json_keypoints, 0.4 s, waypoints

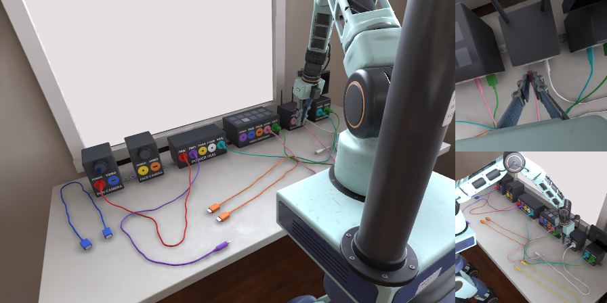R 570 -307 842, 25 0 -97, -1 -100 0, 10. Base. Camera -208 390 1303, 79 -36 -50, -46 -88 -10
{"arm": {"points": [539.7, -306.4, 958.4, 570.4, -291.6, 842.3, 570.0, -321.9, 842.3]}, "base": [0.0, 0.0, 0.000]}

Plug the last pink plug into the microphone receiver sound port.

{"arm": {"points": [554.2, -305.7, 960.0, 584.8, -296.5, 843.9, 584.6, -317.5, 844.0]}, "base": [-0.6, -0.2, 0.000]}
